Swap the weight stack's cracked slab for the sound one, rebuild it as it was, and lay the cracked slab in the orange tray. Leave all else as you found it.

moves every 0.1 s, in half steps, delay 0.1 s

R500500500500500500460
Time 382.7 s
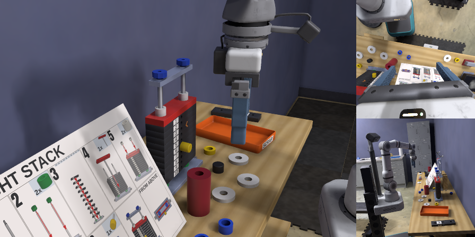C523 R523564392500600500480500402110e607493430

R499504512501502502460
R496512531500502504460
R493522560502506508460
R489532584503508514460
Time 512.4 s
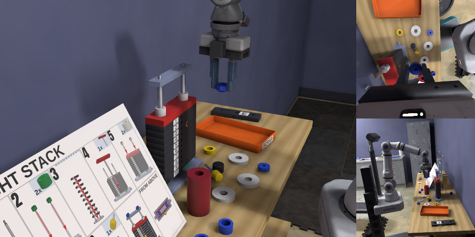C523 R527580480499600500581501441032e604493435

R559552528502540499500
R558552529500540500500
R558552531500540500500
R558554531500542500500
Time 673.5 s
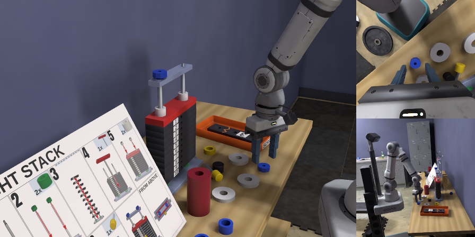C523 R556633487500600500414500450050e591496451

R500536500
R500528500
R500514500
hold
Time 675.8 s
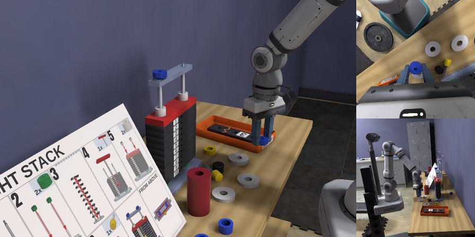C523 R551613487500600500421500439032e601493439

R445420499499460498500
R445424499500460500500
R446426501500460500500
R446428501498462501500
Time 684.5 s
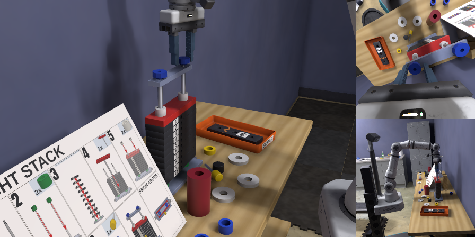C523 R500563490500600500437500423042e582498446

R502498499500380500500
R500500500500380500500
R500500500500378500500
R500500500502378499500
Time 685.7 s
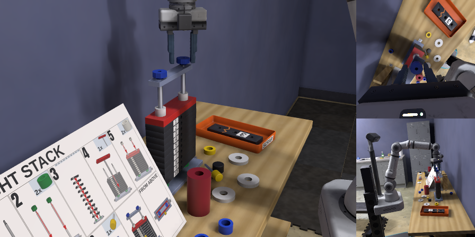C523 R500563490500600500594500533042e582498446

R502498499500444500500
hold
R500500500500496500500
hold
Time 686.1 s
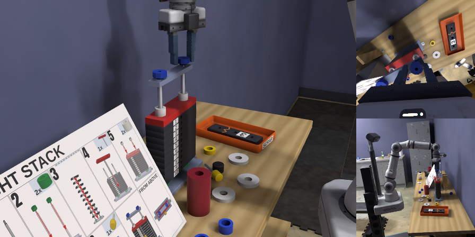C523 R500563490500600500578500562042e582498446

hold
hold
R500500500500502500460
R500500500500504500460
R500500500500506500460
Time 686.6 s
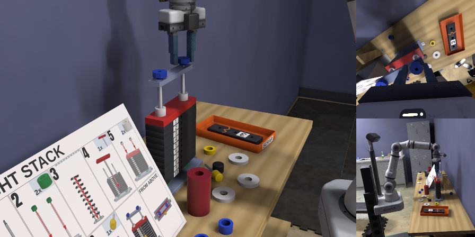C523 R500563490500600500579500562036e582498446

R499500498500512500464
R496500497500538500500
R496500497501570502500
R496500497501598502500
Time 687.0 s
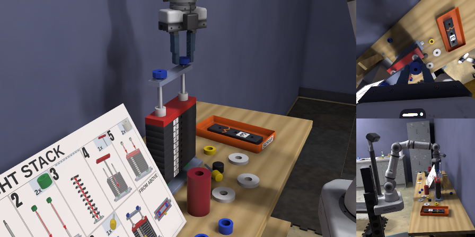C523 R500563490500600500588500547031e582498446

R496500497501614502500
R496500497501620502500
R496500497501622502500
R496500497501622502500
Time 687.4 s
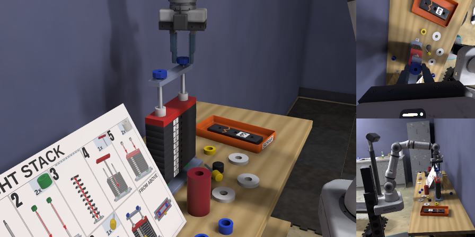C523 R501563490500600500593500463031e582498446

R496500497501624502500
R496500497501624502500
R496500497501622502500
R496500497501622502500
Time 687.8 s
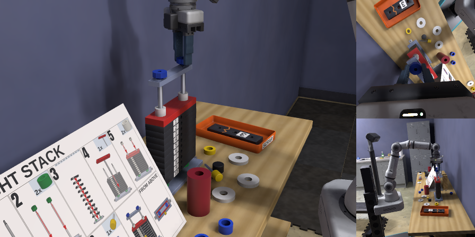C523 R501563490500600500544499410031e582498446

R496500497501622502500
R496500497501622502500
R496500497503622501500
R496500497503622501500
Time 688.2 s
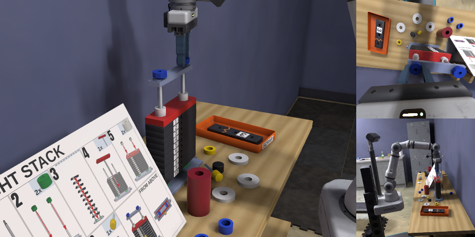C523 R501563490500600499464499407031e582498446

R496500497503624501500
R496500497503624501500
R496500497503622501500
R496500497502622499500
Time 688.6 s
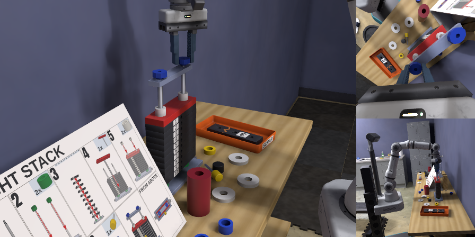C523 R501564490500600500403500474031e582498446

R496500497500622500500
R496500497500622500500
R496500497500622500500
R496500497500622500500
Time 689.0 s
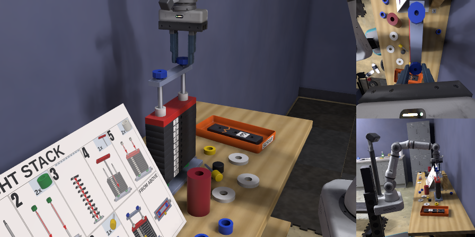C523 R500564490500600500411500545031e582498446

R496500497500624500500
R496500497500624500500
R496500497500620500500
R496500497500610500500
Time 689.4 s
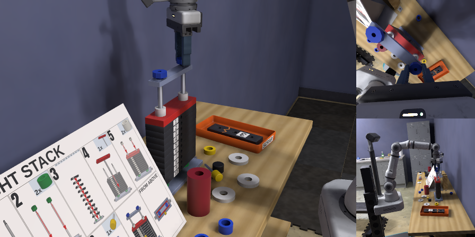C523 R500564490500600500483500599031e582498446

R496500497500594500500
R496500497500558500500
R496500497500524500500
hold
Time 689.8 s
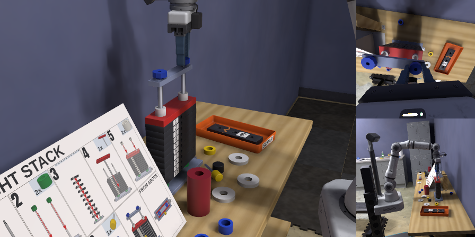C523 R500564490500600500527500596031e582498446

hold
R499500498
hold
hold
hold
R500500500
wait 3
R500500500500500500511
R499500498
R496500497500498500500
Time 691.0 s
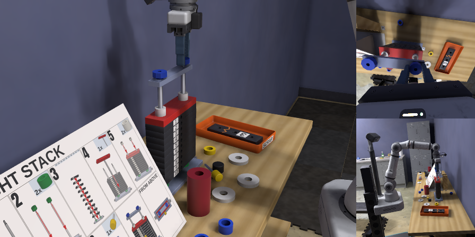C523 R500564490500600500527500596031e582498446

R496500497500496500500
R499500498500488500500
R502500499500460500500
R500498500500430500500
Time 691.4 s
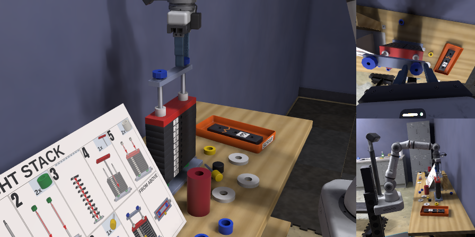C523 R500564490500600500516500599042e582498446

R500498500500404500500
R500500500500388500500
R500500500500380500500
R500500500500378500500
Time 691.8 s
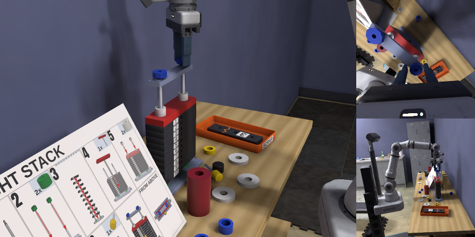C523 R500564490500600500446500584042e582498446

R500500500499380498500
R503500501499380498500
R500500500500380500500
R500500500500378500500
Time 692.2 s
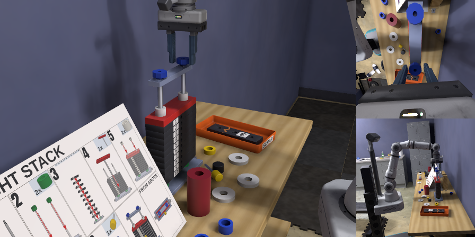C523 R500564490500600500401500517042e582498446

R500498500500378500500
R500500500499378498500
R500500500500380500500
R500500500500380500500
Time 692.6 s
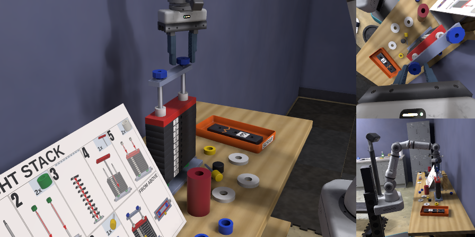C523 R500564490500600500421500438042e582498446

R500498500500380500500
R500500500500378500500
R500500500500378500500
R502500499502378499500
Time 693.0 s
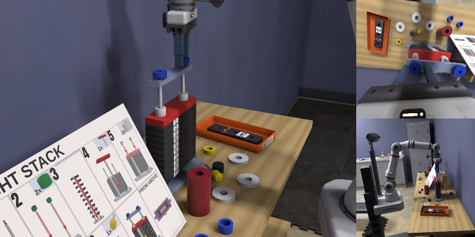C523 R500564490499600500493500400042e582498446

R502498499502380499500
R500500500500380500500
R500500500499380498500
R501500502499378498500
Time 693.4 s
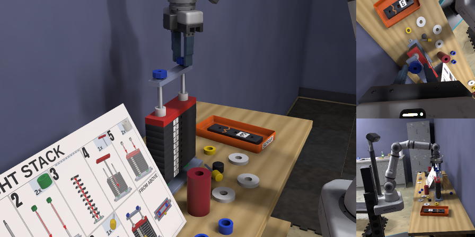C523 R500564490500600500569500428042e582498446

R500500500500378500500
R500500500500378500500
R500498500500380500500
R500498500500382500500
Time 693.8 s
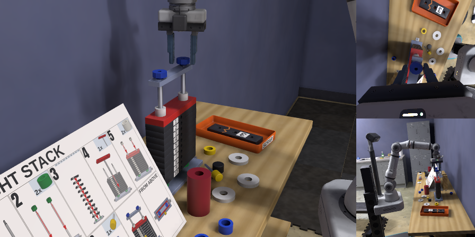C523 R500564490500600500600500503042e582498446

R500500500500392500500
R500500500500408500500
R500500500500444500500
R500500500500476500500
